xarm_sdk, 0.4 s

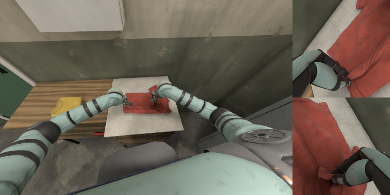R 443 -177 40, -20 -3 -98, 97 15 -20, 0, tips 12 32 106, 19 41 105, 3 41 105. L 463 32 33, -16 5 -99, -95 25 17, 0, tips 13 -31 105, 19 -41 105, 3 -39 105. Base. Head -14 52. Camera 92 -19 623, 56 -15 -82, -24 -97 1
right.set_servo_cartesian([443.5, -177.3, 40.1, -168.4, 0.1, 99.0])
right.set_gripper_position(0)
right.move_thumb(12.2, 31.9, 105.6)
right.move_index(19.1, 41.4, 105.3)
right.move_middle(3.5, 41.2, 105.4)
left.set_servo_cartesian([462.9, 32.3, 33.4, 170.4, 0.2, -104.7])
left.set_gripper_position(0)
left.move_thumb(13.1, -30.9, 105.1)
left.move_index(18.5, -41.1, 105.2)
left.move_middle(2.5, -38.6, 104.6)
base.move(0.0, 0.0, 0.0)
head.move(-13.9, 52.0)

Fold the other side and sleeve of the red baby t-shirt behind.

right.set_servo_cartesian([446.5, -177.2, 33.5, -167.9, -0.2, 100.6])
right.move_thumb(15.4, 56.8, 94.8)
right.move_index(15.5, 26.4, 98.6)
right.move_middle(4.1, 35.2, 101.8)
left.set_servo_cartesian([465.8, 31.3, 29.7, 170.4, 0.2, -104.7])
left.move_thumb(15.0, -53.8, 95.4)
left.move_index(15.5, -25.9, 97.5)
left.move_middle(4.1, -32.5, 101.1)
base.move(0.0, -0.3, 0.0)
head.move(-13.9, 51.9)
